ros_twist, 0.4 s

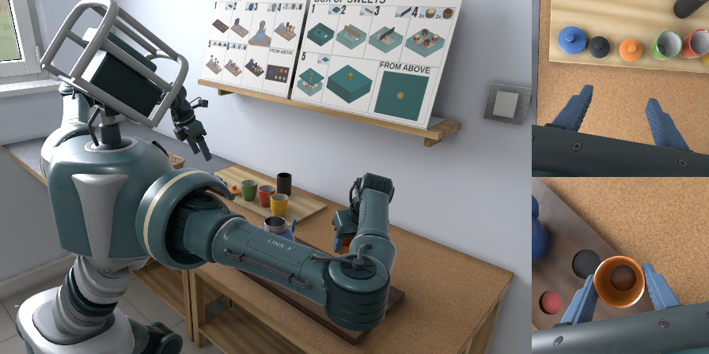R 417 -338 90, 26 35 -90, 80 -59 0, 55. L 429 226 175, 37 -8 -93, -18 -98 1, 68. Base. Camera -341 -762 631, 67 62 -40, 68 -73 1

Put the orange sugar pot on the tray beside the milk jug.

right_twist: {linear: {x: -0.061, y: -0.025, z: -0.050}, angular: {x: -0.01, y: 0.01, z: 0.02}}
right_gripper: {position: 0.045}
left_twist: {linear: {x: 0.000, y: 0.000, z: 0.000}, angular: {x: 0.00, y: 0.00, z: 0.00}}
left_gripper: {position: 0.068}
cmd_vel: {linear: {x: 0.000, y: 0.000}, angular: {z: 0.000}}
